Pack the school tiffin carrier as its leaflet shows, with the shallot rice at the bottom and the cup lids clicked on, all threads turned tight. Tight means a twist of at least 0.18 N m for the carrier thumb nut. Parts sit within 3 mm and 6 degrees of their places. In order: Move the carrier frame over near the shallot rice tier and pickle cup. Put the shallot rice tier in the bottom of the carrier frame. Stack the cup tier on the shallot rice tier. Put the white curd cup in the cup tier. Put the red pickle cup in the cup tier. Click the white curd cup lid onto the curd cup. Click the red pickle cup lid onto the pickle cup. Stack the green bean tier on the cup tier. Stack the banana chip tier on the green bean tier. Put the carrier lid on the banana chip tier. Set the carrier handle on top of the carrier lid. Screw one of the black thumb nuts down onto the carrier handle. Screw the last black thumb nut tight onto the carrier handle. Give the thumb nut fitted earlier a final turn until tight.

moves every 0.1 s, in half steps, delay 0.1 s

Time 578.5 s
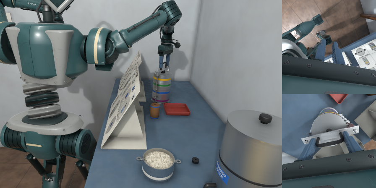C522 R541572545500600500443500418071e531496473 L390552522500600500570500572018e316489520

hold
R500500500
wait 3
R500502500500500500515
hold
hold
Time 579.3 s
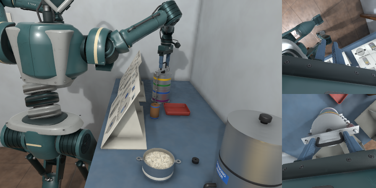C522 R541572545500600500443500418077e531496473 L390552522500600500570500572018e316489520

hold
R500490500
R500472500
R500448500
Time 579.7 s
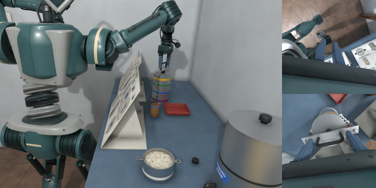C522 R541570545499600500443500418086e531496473 L390552522500600500570500572018e316489520

R501426498
R512426483
R542452447500502500500
R564482412500504500496
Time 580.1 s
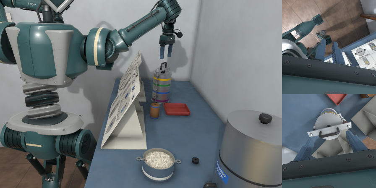C522 R545556540500600500442500418086e531493466 L390552522500600500570500572018e316489520

R570508395
R561526392499502497496e525544403
R550540392499502497500e514538405
R540550395498504499497e498522413
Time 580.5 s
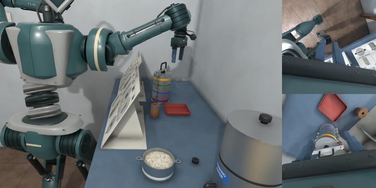C522 R557559520500600501441501419078e536500450 L391552522500600500570500572018e316489520

R535560394e483502420
R532566390498504499496e472488427
R527566391500506500500e470484434
R525566392500504500497
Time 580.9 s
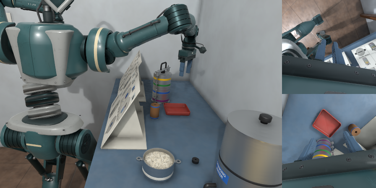C522 R564572497500600501439500421071e533501432 L390552522500600500570500572018e316489520

R521566391498504499500
R516564387498504499496
R511560388498504499500
R508558386500506500497
